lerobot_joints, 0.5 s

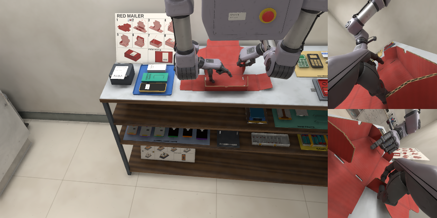R joints -5 -9 93 36 -74 -107, 395 -82 53, 35 11 -93, -5 99 10, 0, tips 16 34 110, 21 48 107, 5 45 63, -12 43 56, -28 40 51. L joints -7 -4 85 63 -83 -99, 305 37 40, 1 -48 -88, -4 88 -48, 59, tips 16 3 123, 25 -97 126, 5 -43 75, -11 -40 66, -27 -38 60. Torso joints 673. Base. Camera -864 128 987, 69 15 -71, 12 -99 -9
{"right_j1.pos": -5.2, "right_j2.pos": -9.4, "right_j3.pos": 93.3, "right_j4.pos": 36.2, "right_j5.pos": -74.4, "right_j6.pos": -106.8, "right_grip.pos": 0, "right_thumb_x.pos": 15.7, "right_thumb_y.pos": 34.0, "right_thumb_z.pos": 109.6, "right_index_x.pos": 20.9, "right_index_y.pos": 47.6, "right_index_z.pos": 107.5, "right_middle_x.pos": 5.0, "right_middle_y.pos": 45.2, "right_middle_z.pos": 62.8, "right_ring_x.pos": -11.7, "right_ring_y.pos": 42.6, "right_ring_z.pos": 55.9, "right_little_x.pos": -27.8, "right_little_y.pos": 40.2, "right_little_z.pos": 51.0, "left_j1.pos": -6.7, "left_j2.pos": -3.8, "left_j3.pos": 84.6, "left_j4.pos": 62.5, "left_j5.pos": -83.2, "left_j6.pos": -99.4, "left_grip.pos": 61, "left_thumb_x.pos": 15.6, "left_thumb_y.pos": 3.5, "left_thumb_z.pos": 122.5, "left_index_x.pos": 25.1, "left_index_y.pos": -97.4, "left_index_z.pos": 125.7, "left_middle_x.pos": 5.0, "left_middle_y.pos": -43.5, "left_middle_z.pos": 74.8, "left_ring_x.pos": -11.3, "left_ring_y.pos": -39.5, "left_ring_z.pos": 66.1, "left_little_x.pos": -27.1, "left_little_y.pos": -37.9, "left_little_z.pos": 60.0, "t1.pos": 673.1, "forward.pos": 0.0, "left.pos": 0.0, "turn_left.pos": 0.0}

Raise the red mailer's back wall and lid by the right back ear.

{"right_j1.pos": -16.2, "right_j2.pos": -8.4, "right_j3.pos": 99.0, "right_j4.pos": 45.7, "right_j5.pos": -61.5, "right_j6.pos": -125.7, "right_grip.pos": 0, "right_thumb_x.pos": 19.8, "right_thumb_y.pos": 59.1, "right_thumb_z.pos": 92.5, "right_index_x.pos": 19.9, "right_index_y.pos": 30.6, "right_index_z.pos": 93.6, "right_middle_x.pos": 5.0, "right_middle_y.pos": 45.2, "right_middle_z.pos": 62.7, "right_ring_x.pos": -11.6, "right_ring_y.pos": 42.2, "right_ring_z.pos": 55.9, "right_little_x.pos": -27.6, "right_little_y.pos": 40.5, "right_little_z.pos": 51.1, "left_j1.pos": -5.7, "left_j2.pos": -3.1, "left_j3.pos": 80.5, "left_j4.pos": 65.8, "left_j5.pos": -82.7, "left_j6.pos": -103.2, "left_grip.pos": 74, "left_thumb_x.pos": 7.9, "left_thumb_y.pos": 15.6, "left_thumb_z.pos": 119.5, "left_index_x.pos": 25.3, "left_index_y.pos": -97.9, "left_index_z.pos": 126.1, "left_middle_x.pos": 5.0, "left_middle_y.pos": -43.0, "left_middle_z.pos": 74.5, "left_ring_x.pos": -11.3, "left_ring_y.pos": -40.2, "left_ring_z.pos": 65.4, "left_little_x.pos": -26.8, "left_little_y.pos": -37.5, "left_little_z.pos": 59.5, "t1.pos": 671.5, "forward.pos": 0.0, "left.pos": 0.2, "turn_left.pos": 0.0}
